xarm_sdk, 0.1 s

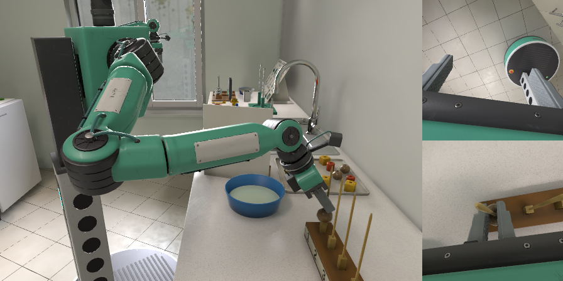R 311 -741 1025, 47 -34 -82, -59 -81 0, 13. L 442 514 1217, 0 0 -100, 0 -100 0, 110. Base. Camera -229 -1082 1409, 51 78 -36, 84 -55 -1
right.set_servo_cartesian([310.9, -741.5, 1025.5, -180.0, -35.1, -35.8])
right.set_gripper_position(99)
left.set_servo_cartesian([442.1, 514.0, 1217.1, 179.9, 0.1, 0.0])
left.set_gripper_position(850)
base.move(0.0, 0.0, 0.0)

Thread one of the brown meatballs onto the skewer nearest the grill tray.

right.set_servo_cartesian([310.6, -741.8, 1024.0, -180.0, -34.9, -35.9])
left.set_servo_cartesian([442.1, 514.0, 1217.1, 180.0, 0.0, 0.0])
